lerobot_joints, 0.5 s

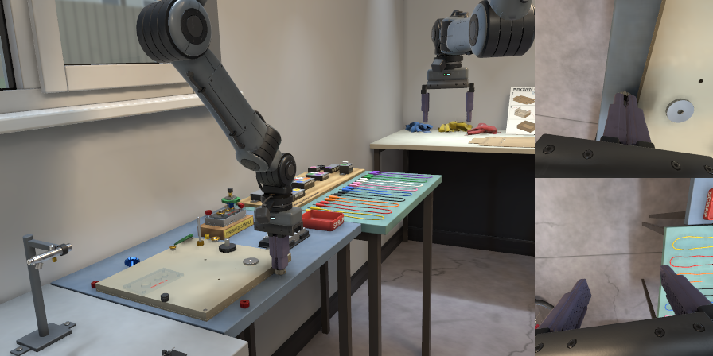R joints 16 -5 -17 81 -1 -98 19, 508 -95 1099, 0 0 -100, 0 100 0, 94. L joints -35 7 -14 82 4 -46 5, 96 213 830, -1 1 -100, 13 99 1, 5. Torso joints 763. Base. Camera -828 -188 1239, 89 40 -21, 40 -91 -6
{"right_j1.pos": 16.2, "right_j2.pos": -5.2, "right_j3.pos": -16.9, "right_j4.pos": 80.6, "right_j5.pos": -0.9, "right_j6.pos": -97.6, "right_j7.pos": 18.5, "right_grip.pos": 100, "left_j1.pos": -35.2, "left_j2.pos": 6.9, "left_j3.pos": -13.7, "left_j4.pos": 81.6, "left_j5.pos": 3.9, "left_j6.pos": -46.4, "left_j7.pos": 4.8, "left_grip.pos": 5, "t1.pos": 763.2, "forward.pos": 0.0, "left.pos": 0.0, "turn_left.pos": 0.0}

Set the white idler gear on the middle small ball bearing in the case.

{"right_j1.pos": 16.3, "right_j2.pos": -5.2, "right_j3.pos": -16.9, "right_j4.pos": 80.6, "right_j5.pos": -0.9, "right_j6.pos": -97.6, "right_j7.pos": 18.5, "right_grip.pos": 100, "left_j1.pos": -37.1, "left_j2.pos": 7.9, "left_j3.pos": -11.8, "left_j4.pos": 90.6, "left_j5.pos": 2.1, "left_j6.pos": -53.3, "left_j7.pos": 4.9, "left_grip.pos": 0, "t1.pos": 763.2, "forward.pos": 0.0, "left.pos": -0.1, "turn_left.pos": 0.0}
